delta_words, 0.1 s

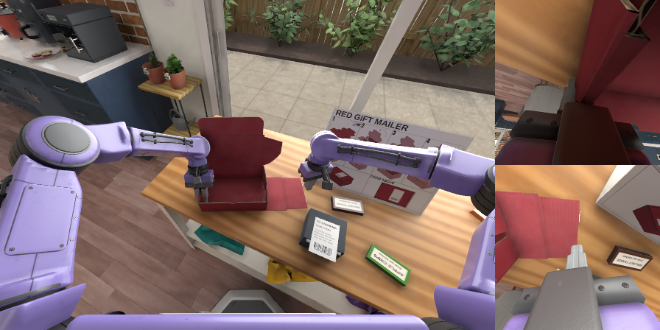R 229 576 382, 2 100 0, 97 -2 26, 0. L -171 617 339, 0 90 -44, 100 0 1, 13. Base. Head 0 50. Camera 646, 0 77 64, 100 0 0

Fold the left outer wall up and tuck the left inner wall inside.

R right 21 down 47 away 7 cw 10 L left 1 down 5 near 1 tipnear 1 close 13 B500500500 E501500
